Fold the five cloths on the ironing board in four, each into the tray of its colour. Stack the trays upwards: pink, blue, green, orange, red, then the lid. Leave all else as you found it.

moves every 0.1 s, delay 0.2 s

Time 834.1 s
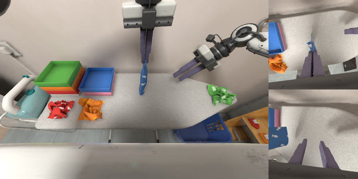C555 R564600335442582499582558500041e630541266 L519567325504600500600496500003e446508297 E500555

R503504500 L521526498
L513517498
R501501500
hold
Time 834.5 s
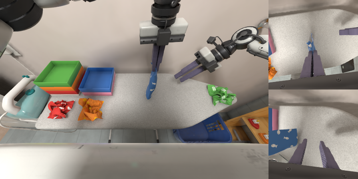C555 R565602335442582499582558500041e631541266 L528577324507600500600493500003e452513299 E500555

hold
hold
hold
hold
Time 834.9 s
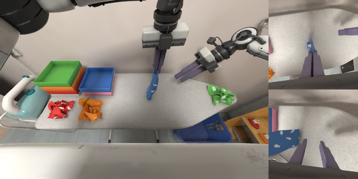C555 R565602335442582499582558500041e631541266 L528577324507600501600493500003e452513299 E500555

R495501500 L494506500500500497500
R491502500 L488513501499500495500
R488503500 L483517502499500493500
R488503501 L482517501499500493500
